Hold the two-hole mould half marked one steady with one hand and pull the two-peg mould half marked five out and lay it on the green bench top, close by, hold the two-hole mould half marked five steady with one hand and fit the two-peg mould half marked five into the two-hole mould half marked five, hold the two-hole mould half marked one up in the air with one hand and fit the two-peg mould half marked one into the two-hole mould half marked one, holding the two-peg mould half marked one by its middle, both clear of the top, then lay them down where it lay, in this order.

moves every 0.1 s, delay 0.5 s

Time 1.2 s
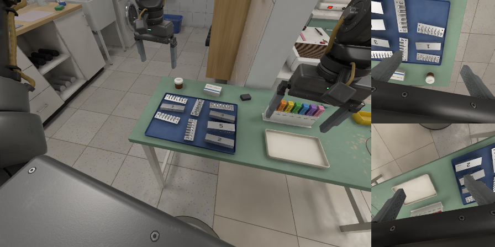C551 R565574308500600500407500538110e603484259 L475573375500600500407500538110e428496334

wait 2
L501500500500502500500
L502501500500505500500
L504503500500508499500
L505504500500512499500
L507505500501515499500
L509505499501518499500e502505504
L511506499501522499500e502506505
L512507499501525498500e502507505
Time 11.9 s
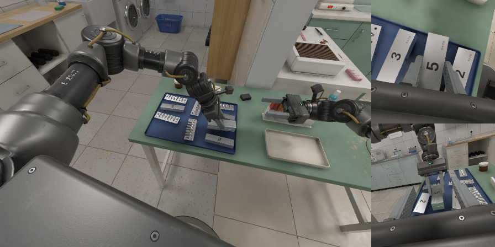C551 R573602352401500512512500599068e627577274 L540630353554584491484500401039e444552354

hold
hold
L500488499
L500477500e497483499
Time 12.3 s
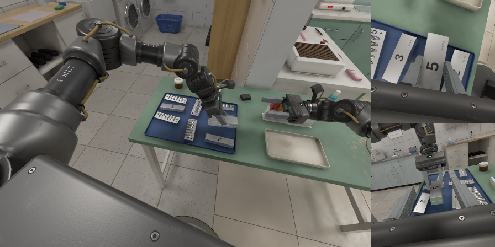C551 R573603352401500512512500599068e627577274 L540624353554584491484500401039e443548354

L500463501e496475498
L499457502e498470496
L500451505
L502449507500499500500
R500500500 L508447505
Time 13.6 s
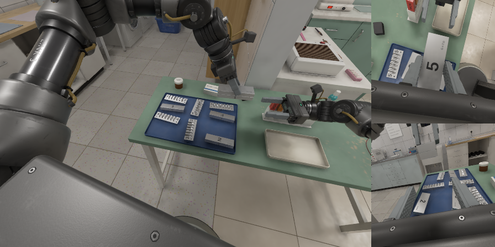C551 R573603352401500512512500599068e627577274 L545586355554584492485500401039e446524349

L533526497
L521525498500500499500
L513522499
L505517500
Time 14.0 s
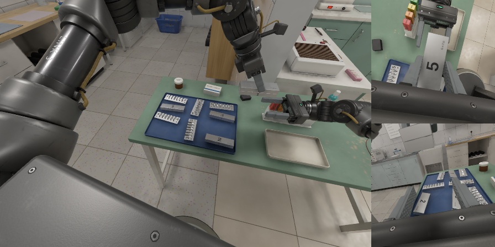C551 R573603352401500512512500599068e627577274 L564581352554584492486499401039e462521346

L501512499
L499507500
L499503500
hold
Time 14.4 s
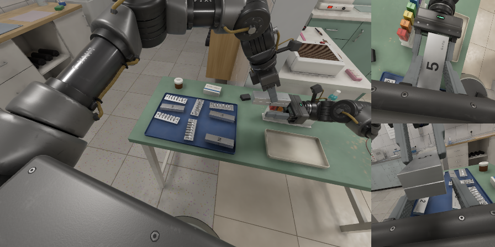C551 R572603352401500512512500599068e627577274 L576591351554584493488500401039e476527343

hold
hold
R499499499500500500460
R499499499500500500460
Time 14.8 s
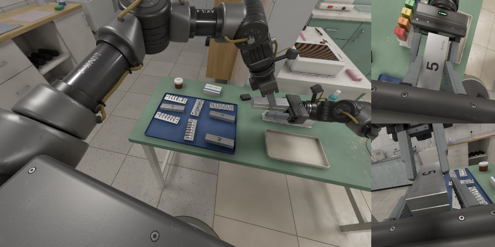C551 R573603352401500512512500599068e627577274 L577596351554584493487500401039e478531343

R500500500500500500460
R500500500500500500460
R500500499500500500460
hold
hold
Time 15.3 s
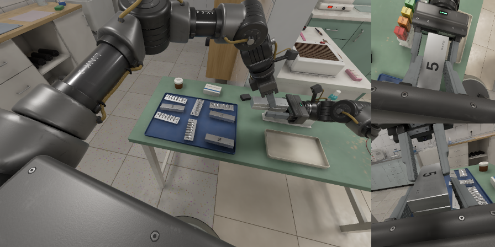C551 R572603352401500512512500599058e627577274 L577597351554584493487500401039e478531343

hold
L499497500
L499495500
L499493500
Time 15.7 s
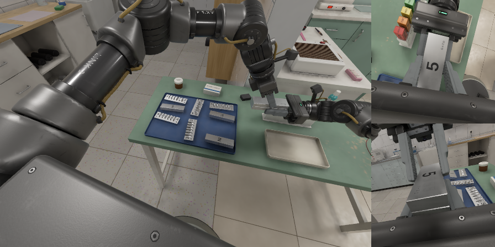C551 R573603352401500513513500599040e627577274 L577597351554584493487500401039e478531343

L500491500
R500500499500500500500 L500491500
L499491500
L499490499
L499488500
L499486500
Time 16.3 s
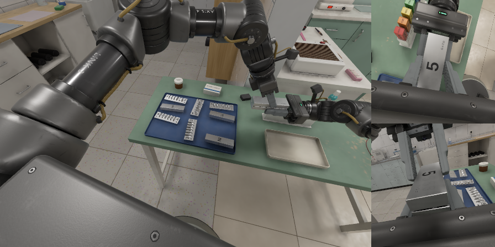C551 R572603352401500513513500599040e627577273 L577596351554584493487500401039e478531343

L500487499
L500490499
hold
hold
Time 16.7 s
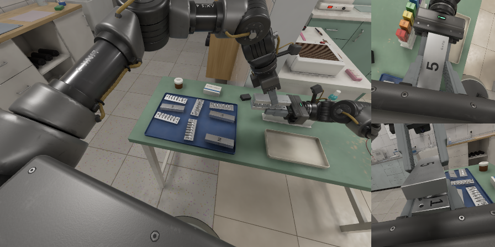C551 R573603351401500513513500599040e627577273 L577592351555584493488500401039e478529343

hold
L492491500500498500500
L486484499499496499500
L484484497498491499500
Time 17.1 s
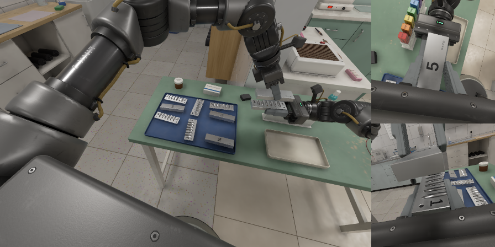C551 R573603351401500513513500599040e627577273 L577588351555584493488500401039e478526342

L488492494497487498500
L493499491497483498500e489499504
L497504491496481498500e494502503
R500500500 L498506490496481498500e498503502
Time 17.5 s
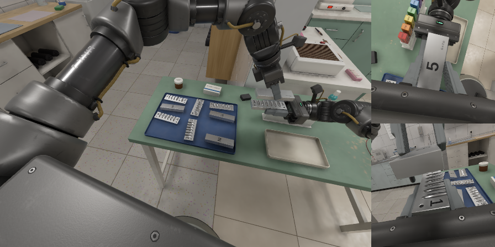C551 R573603351401500513513500599040e627577273 L576587351554584494488500401039e477525342

L497508490496481498500e500506502
L496511490496481498500e502506501
L496514490496481498500e504508501
L497517490496481498500e507508500
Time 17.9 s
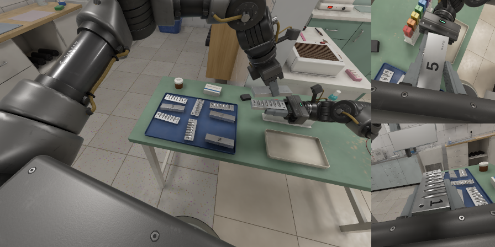C551 R573603351401500513513500599040e627577273 L572583350557582499502497400039e470523344

L497520490496481498500
L496523489496481498500
L496526490496480498500
L496529490496480498500
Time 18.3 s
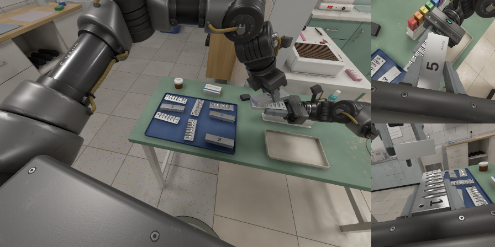C551 R572603352401500513513500599040e627577274 L570586346558581511532491406039e470525345

L495533490496481499500
L494538489495481499500
L494539490495480499500
L494539492495480499500
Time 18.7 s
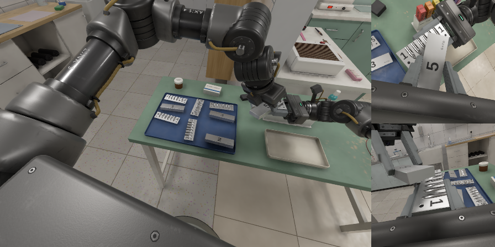C551 R572603352401500513513500599040e627577274 L569594342555580522555484418039e473529345

L495540492496481499500
L496544492497485498500
L497546493498489499500e516532493
L498542497e509527496
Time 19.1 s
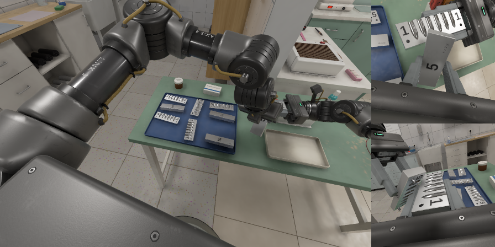C551 R573603352401501513513499599040e627577274 L568604338552580532572479434039e481536343

L499533499
L497531497499500501500
L500519500
L499511500
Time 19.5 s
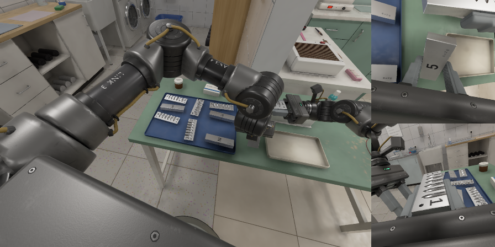C551 R572603352401500513513500599040e627577274 L566622334543580540587473459040e490546340

L500506500501501500512
hold
hold
hold
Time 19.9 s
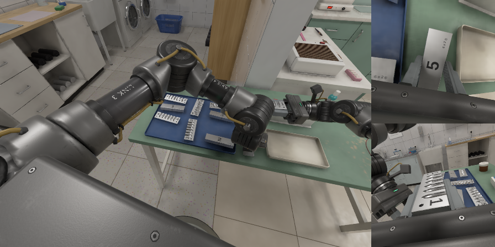C551 R572603352401500513513500599040e627577274 L566636333542581542589473464040e492556339

hold
hold
L499492500
L498483501
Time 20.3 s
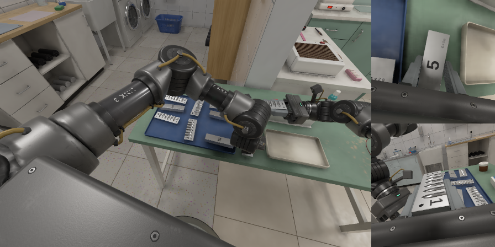C551 R573603352401500513513500599040e627577274 L566639333541581541589473464044e492558339

L498473502500503500500
L498466504501506501500
L498461507502511501500
L499459508503516502500
L500459509504519502500
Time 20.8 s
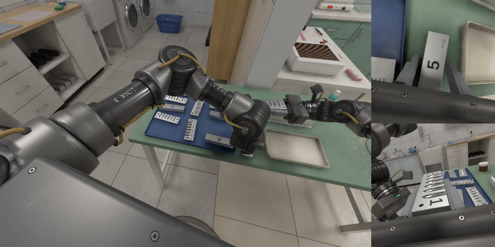C551 R572603352401500513513500599040e627577274 L566639333542581542589473464052e492558339

L500459510504520502500
L499459510504520502500e472471508
L499459510504519502500
L499461510504519502500
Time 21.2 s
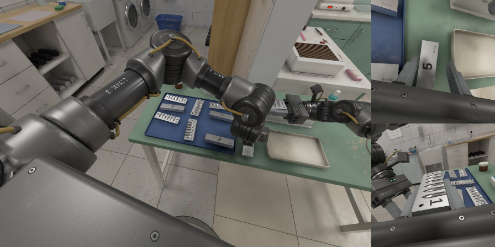C551 R572603352401500513513500599040e627577274 L565626335544581539586474456052e488549341

L499464510503519502500
L500467511503519502500
L501469512505520501500
L499477511505520502500
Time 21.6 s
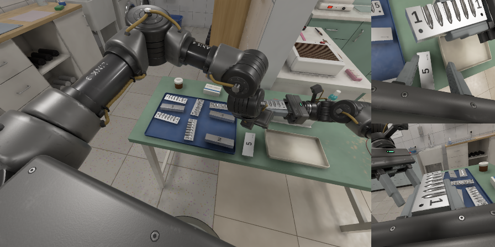C551 R572603352401500513513500599040e627577274 L565612338551580532574479436052e477538345

L498483510504520502500
L498488510504520502500
L498492510504520502500
L498496509504519502500
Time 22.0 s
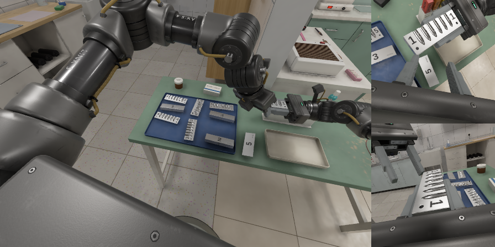C551 R573603352401499514514501599039e627578273 L564596343556581520552485416052e468529347

L499498509503519502500
L500500508503518502500
L503503508503517501500
L508509505503513501500
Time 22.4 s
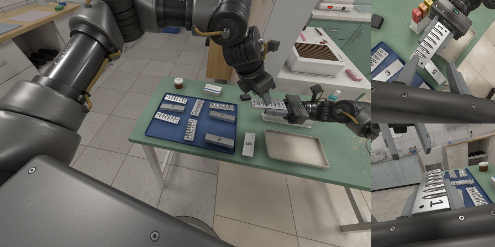C551 R572603352401500513513500599040e627577274 L564588347557581509527492404052e463526347

L512513502502508501500
L510510500
hold
hold
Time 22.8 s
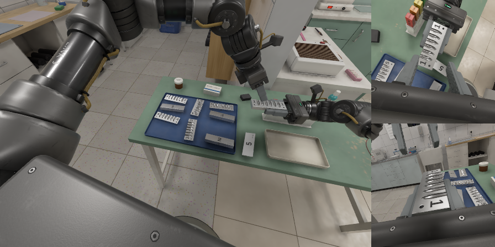C551 R572603352401500513513500599040e627577274 L563587351556583498501497400052e463525347

hold
hold
L500508499
L500516499
